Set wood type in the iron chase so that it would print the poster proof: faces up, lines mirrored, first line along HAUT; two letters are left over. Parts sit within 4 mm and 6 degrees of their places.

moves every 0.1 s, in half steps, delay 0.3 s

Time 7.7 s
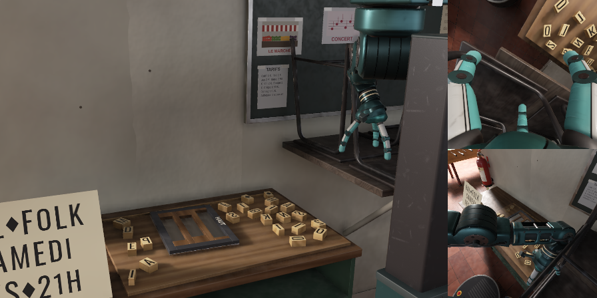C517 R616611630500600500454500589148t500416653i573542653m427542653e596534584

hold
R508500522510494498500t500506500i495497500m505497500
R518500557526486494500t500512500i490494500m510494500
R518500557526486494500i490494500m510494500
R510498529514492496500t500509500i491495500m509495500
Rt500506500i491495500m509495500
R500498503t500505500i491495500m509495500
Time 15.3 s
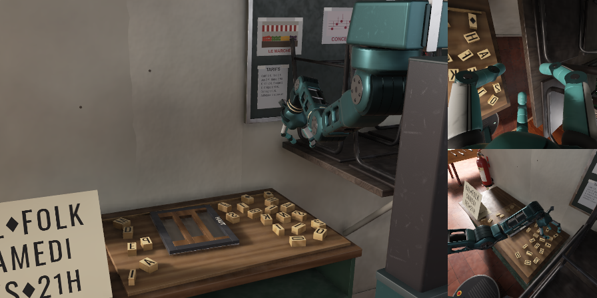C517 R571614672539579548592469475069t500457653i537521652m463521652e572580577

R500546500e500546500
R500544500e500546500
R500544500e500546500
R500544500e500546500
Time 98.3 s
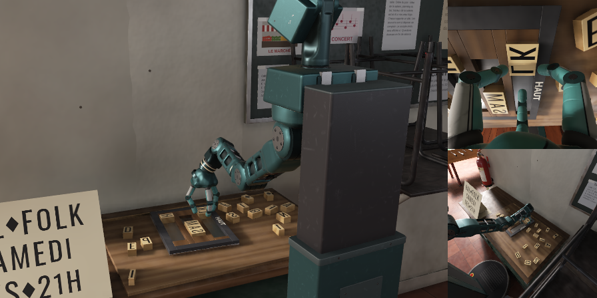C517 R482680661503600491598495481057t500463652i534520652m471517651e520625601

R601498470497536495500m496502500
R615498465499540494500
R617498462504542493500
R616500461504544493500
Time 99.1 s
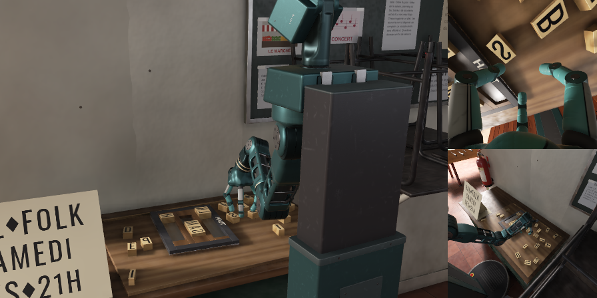C517 R518675651505599490580490440069t500457652i537521652m463521652e537645587

R617502457505546494500
R615502458505546494500
R617502460505546494500
R617500462504544493500
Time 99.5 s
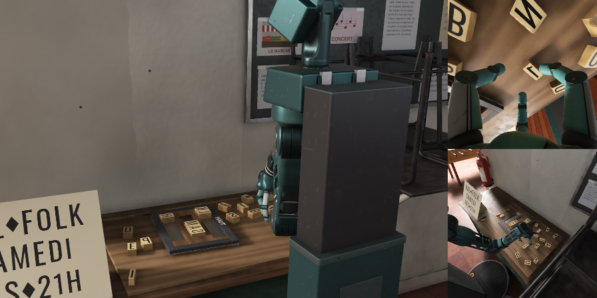C517 R544676642506600493554491416069t500457652i537521652m463521652e546652576

R606500466504540493500
R591500472502536494500
R564502480503526497500
R537500487503514497500
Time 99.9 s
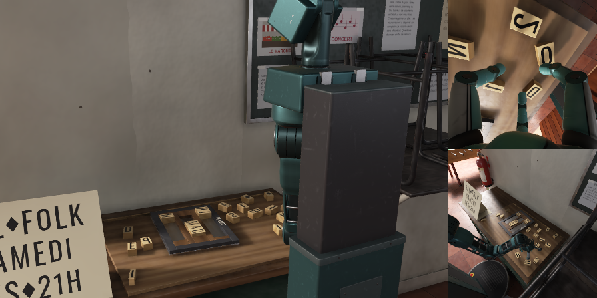C517 R570676633508600495522493403069t500457652i537521652m463521652e554655568

R516500493500506497500
hold
hold
hold
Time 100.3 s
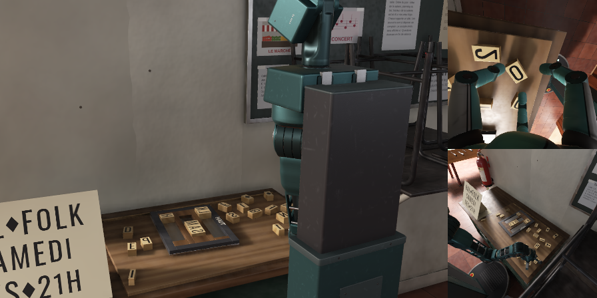C517 R584676629509600495502495400069t500457652i537521652m463521652e557656565

hold
R501512498
R500526497
R500532497
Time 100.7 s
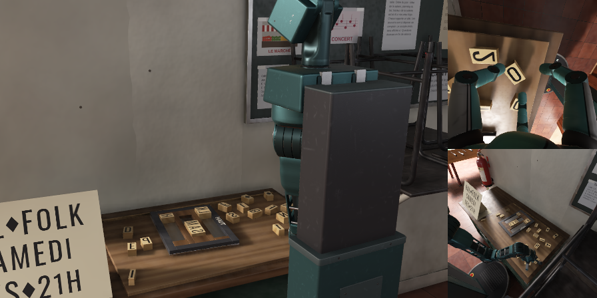C517 R585676628509599495502495400069t500457652i537521652m463521652e557656565

R500530497
R501524498
R500516500t500503500i498499500m502499500
R500510500t500508500i493496500m507496500
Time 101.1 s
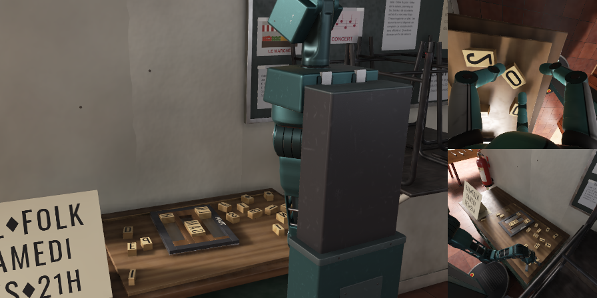C517 R585681628509599495502494400069t500457652i537521652m463521652e556657563

Rt500512500i490494500m510494500
Rt500501500i499499500m502499500
Rt500503499i497498499m504498499
hold
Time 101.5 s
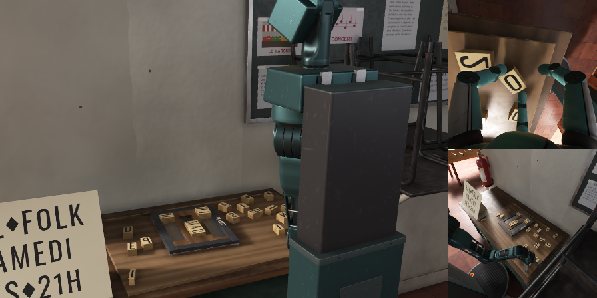C517 R585684628509599495502494400061t500462652i533519652m466519652e556658561

Rt500506499i495497499m506497499
R499500502
R500500503
R502500504t500503499
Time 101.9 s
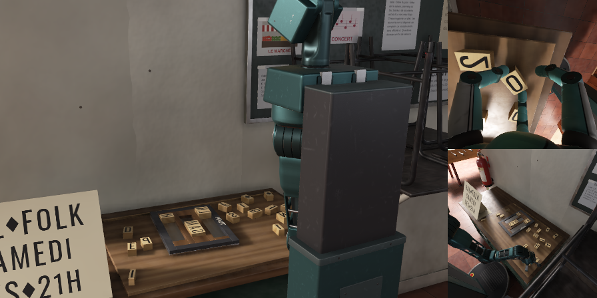C517 R585684628509599495502495400054t500465652i529517651m469518652e556658561

R502498504
R502484501
R500468500
R497452503501496498500
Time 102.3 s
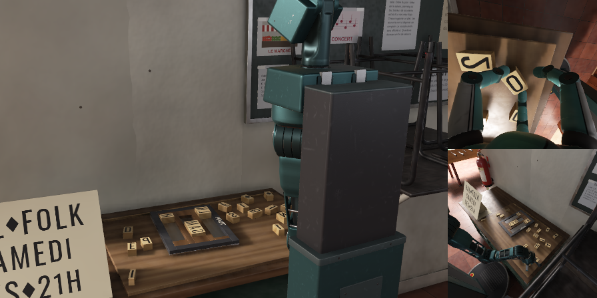C517 R585684628509599495502494400051t500465652i526515651m469518652e556657561

R491448508500488497500
R479464519498470493500
R466482534497452485500
R452490548497432479500
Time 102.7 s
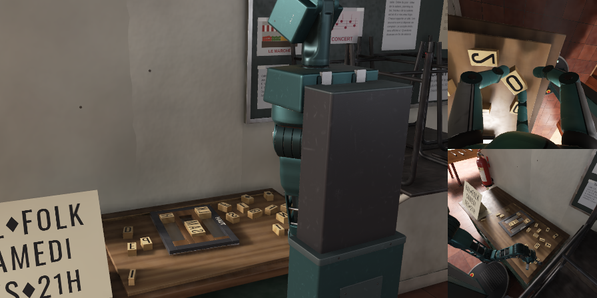C517 R585677629510599496504495400051t500465652i526515651m469518652e557656564

R440490559498418475500
R435492563497414472500
R435490563500414469500
R436490561500414466500
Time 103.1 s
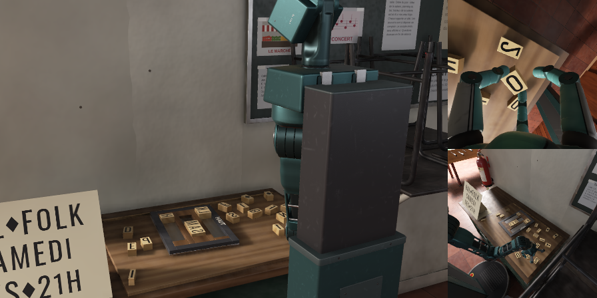C517 R579673636521598499536491407051t500465652i526515651m469518652e555654570

R436490561498414462500
R439494558495416459500
R440494557495418456500
R441496552493418455500
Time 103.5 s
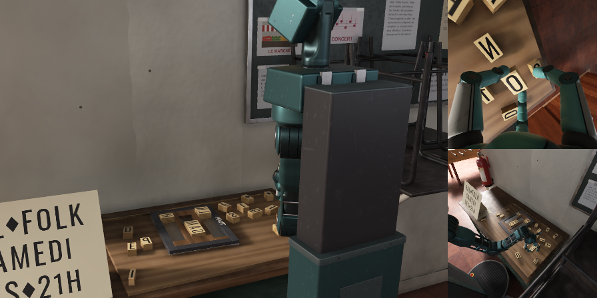C517 R563670651541589521584472454051t500465652i526515651m469518652e549652576

R442498548492418454500
R443500544490420453500
R444502542490422450500
R445506535487422450500
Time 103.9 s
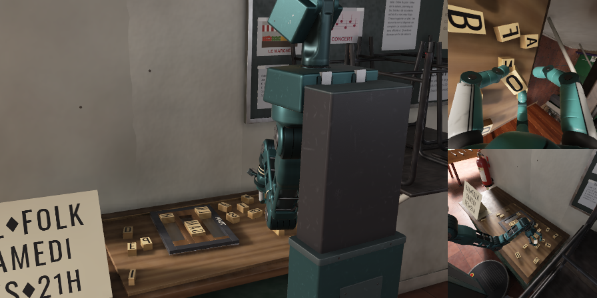C517 R550669664548575546581442510051t500465652i526515651m469518652e541649582

R446506530484422450500
R445508525480424449500
R446508520478424448500
R447508513476424451500
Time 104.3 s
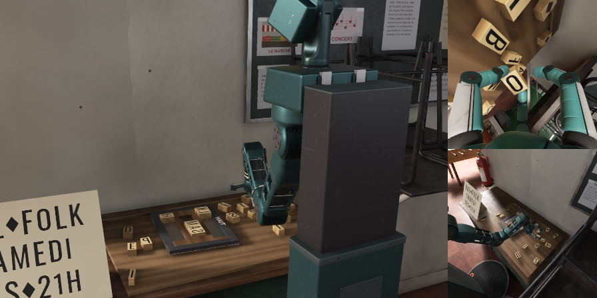C517 R539669672542564565543423548051t500465652i526515651m469518652e534646584

R448508506473426451500
R449504499469426450500
R448502493464428452500
R448502485460430454500
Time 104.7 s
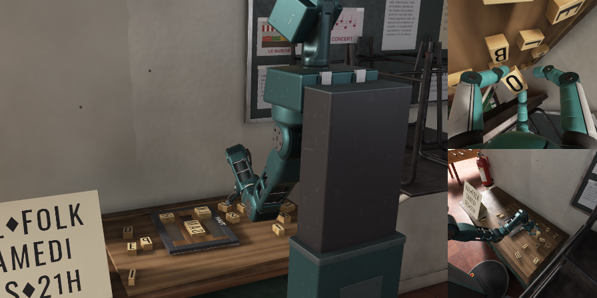C517 R526671677522563574471432567051t500465652i526515651m469518652e527644586

R447500479459430455500
R446498474456428459500
R446496468452428460500
R443498463451428465500
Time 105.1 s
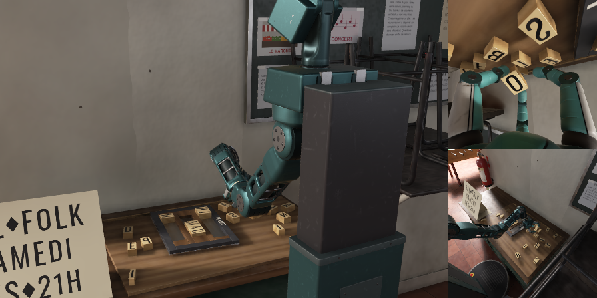C517 R514672674509577564419469549051t500465652i526515651m469518652e521640588

R440498460450428469500
R440500460449426473500
R441502459451424477500
R444502461453424482500
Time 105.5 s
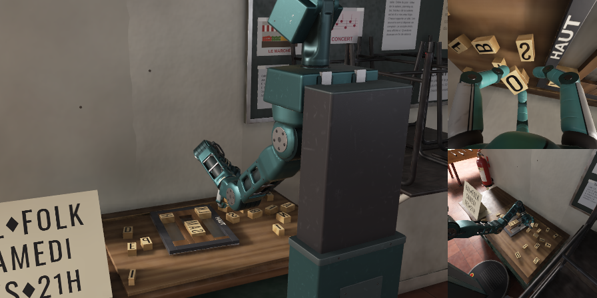C517 R502672666505593537400505503051t500465652i526515651m469518652e513636589

R449502465457430485500
R461504472468444489500
R473506483478458492500
R486510491487476497500
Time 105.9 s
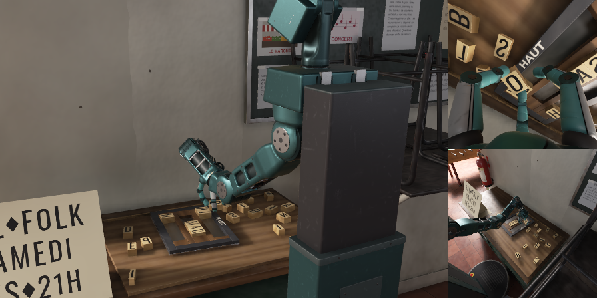C517 R490673657510599506417512446051t500465652i526515651m469518652e506631590

R495510496
R498506499
R500502500502500501500
hold
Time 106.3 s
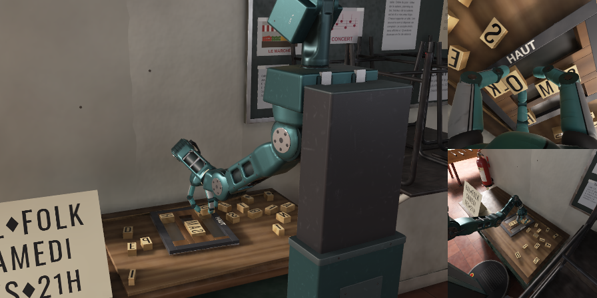C517 R485674653515599494435506424051t500465652i526515651m469518652e503628590

R500500500500500500500
hold
hold
R502508501497498500500
R502516501494496501500
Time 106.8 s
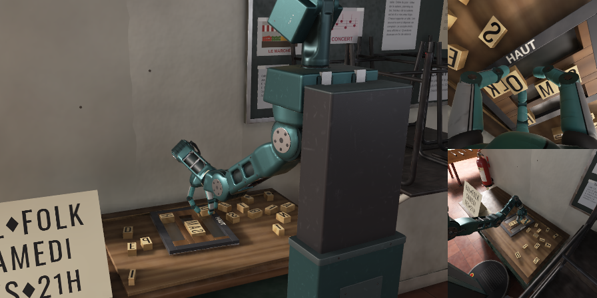C517 R485675653515599495435506424051t500465652i526515651m469518652e503628590

R502520501497496500500
R499520502
R497514500
R497506500
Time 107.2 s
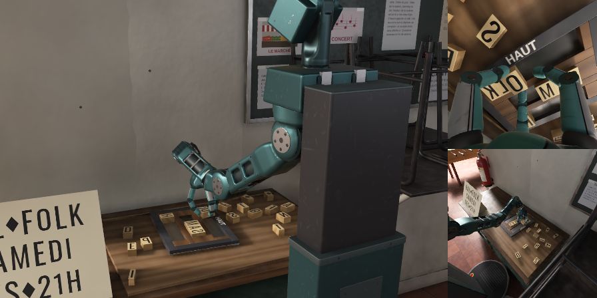C517 R485677653515599492436504423051t500465652i526515651m469518652e503628590

R499502502498500506500
R502502501495500512500
R503504503496500515500
R505508504496500515500
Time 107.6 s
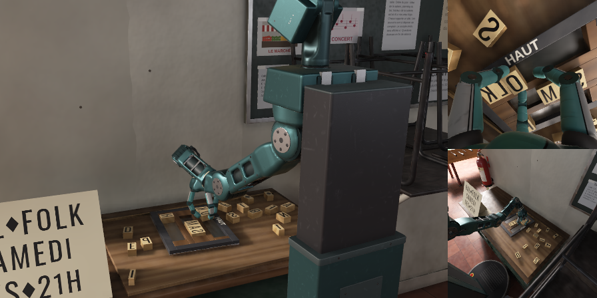C517 R484680653515599492437503423050t500465652i526515651m470518652e503628590

R503510503497500510500
R503510503
R501506506
Rt500503500m504498499
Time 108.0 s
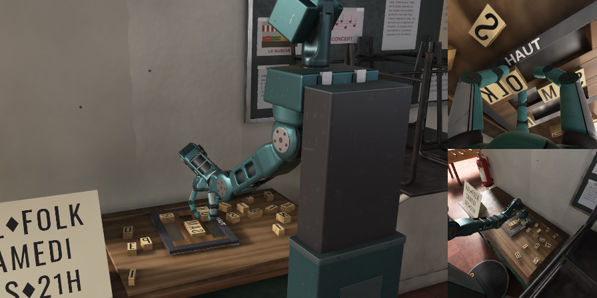C517 R485681654504599489437494423050t500465652i526515651m470517652e506629591

Rt500501500m501499500
Rt500499500m499500500
Rt500498500i501501500m499501500
Rt500498500i502501500m498501500
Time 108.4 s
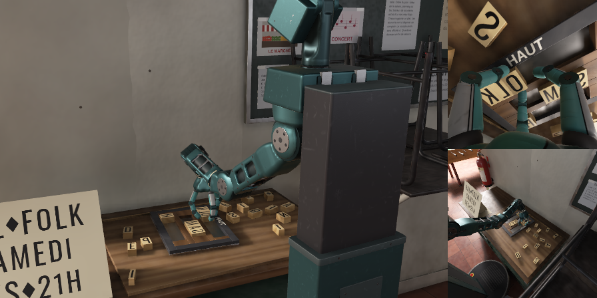C517 R485682654504599489437494423050t500465652i526515651m470518652e507629592

Rt500498500
R499502502i502501500
hold
Rm498501500
Rt500499500
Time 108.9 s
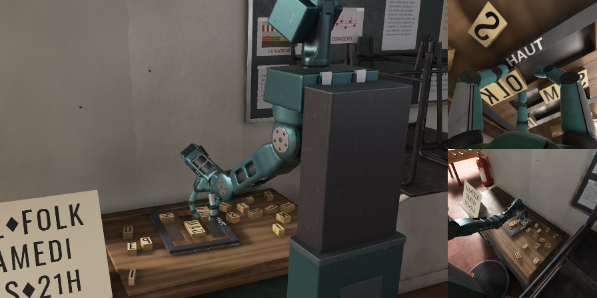C517 R485682654504599489437494423053t500463652i527516651m468518652e507629592

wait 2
R500488500
R502476501t500498500
R512470507498498499500t500501500i503502500
R527476512496494499500t500498500i506503501m498501500
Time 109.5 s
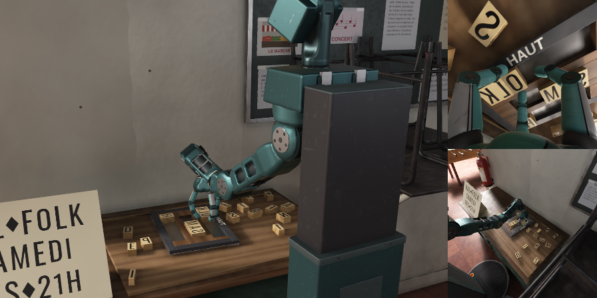C517 R485682655504599489437494423056t500462652i529517651m467519652e507629592

R550484524494490498500t500496500i508504501m496502500
R576494534493486496500
R598498542493480496500
R609500547493476496500
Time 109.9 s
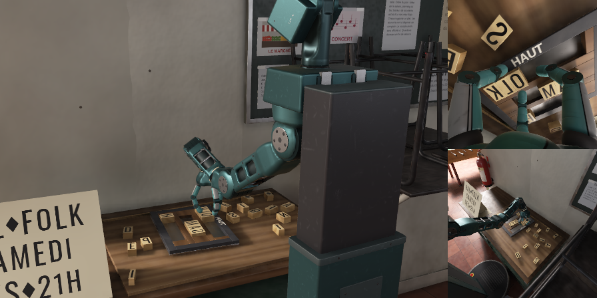C517 R489676656505599487439492421060t500461652i532518652m466520652e508628593

R613500545495476496500
R615498544495474496500
R616500542497472497500
R613500539498474499500
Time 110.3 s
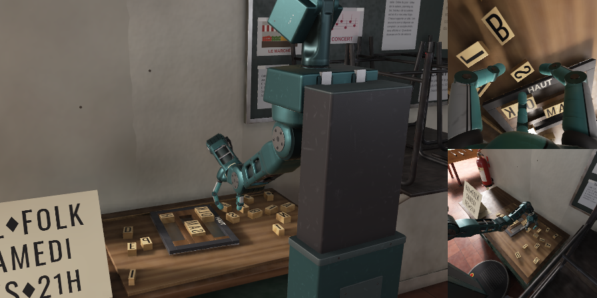C517 R510676666510598482452489413068t500457652i536521652m463521652e517627599

R605500533500476500500
R590498526501478498500
R564498517503484500500
R538500511503490500500
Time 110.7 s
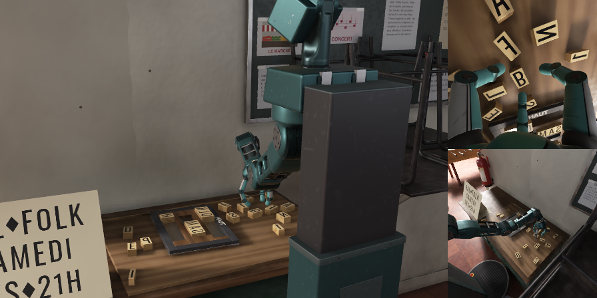C517 R532676674515597482467488406069t500457652i536521652m463521652e530626603

R516500506
R504500501500498500500
hold
hold
